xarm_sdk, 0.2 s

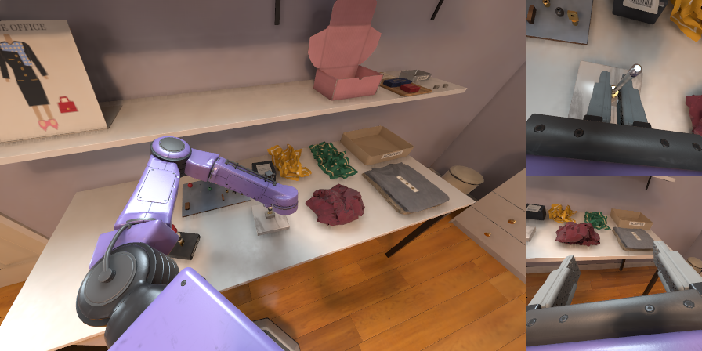R 317 -460 1159, 84 53 -12, 53 -76 38, 94. L 512 275 963, 43 49 -75, 75 -66 0, 13. Head 34 45. Camera 118 45 1544, 59 40 -71, 56 -83 0
right.set_servo_cartesian([316.8, -459.9, 1159.2, 107.6, -66.3, 106.0])
right.set_gripper_position(850)
left.set_servo_cartesian([511.5, 274.8, 962.6, -179.7, -41.1, 48.3])
left.set_gripper_position(122)
head.move(34.0, 45.0)

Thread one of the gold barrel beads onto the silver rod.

right.set_servo_cartesian([316.6, -459.9, 1159.3, 107.5, -66.3, 106.2])
left.set_servo_cartesian([511.0, 274.8, 937.8, -180.0, -41.0, 48.3])
left.set_gripper_position(0)
